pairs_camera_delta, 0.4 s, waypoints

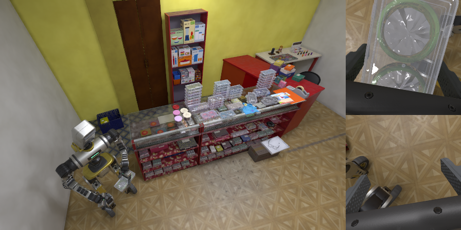R -583 816 1534, 44 60 67, 21 65 -73, 110. L -456 624 1576, -13 90 42, -87 -31 39, 100. Base. Camera 2359, -5 -73 -68

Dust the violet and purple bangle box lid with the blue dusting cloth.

R: position x=+0 y=+0 z=+0 | L: position x=+0 y=+0 z=+0 grip=-6 | base forward=+100 left=+12 turn_left=+12.9
